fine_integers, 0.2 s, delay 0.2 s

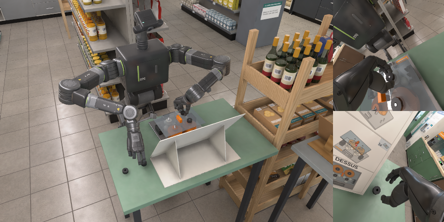R 543 -258 68, 0 0 -100, 97 -25 0, 44, tips 15 17 124, 24 77 125, 6 77 125, -10 40 66, -21 39 59. L 379 74 100, 0 -1 -100, 99 10 0, 22, tips 15 -29 124, 24 -65 125, 7 -66 125, -10 -43 56, -22 -42 51. Base. Camera 1319 -509 992, -70 35 -63, 46 89 -1
54287,-25779,6762,-24873,-19187,18,4445,1519,1719,12436,2410,7650,12496,599,7678,12492,-969,3995,6617,-2106,3927,5921,37932,7407,9995,21016,23286,-128,2169,1540,-2891,12393,2378,-6493,12460,674,-6626,12527,-995,-4256,5568,-2161,-4179,5087,0,0,0

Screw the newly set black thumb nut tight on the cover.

54250,-25799,6757,-24866,-19182,1,4453,1531,1745,12436,2408,7606,12493,596,7633,12488,-971,3995,6626,-2168,3931,5842,37940,7289,10016,23463,20973,-17,2761,1491,-2592,12440,2379,-6899,12482,669,-7006,12546,-1001,-4248,5584,-2108,-4151,5150,-2,-8,-2
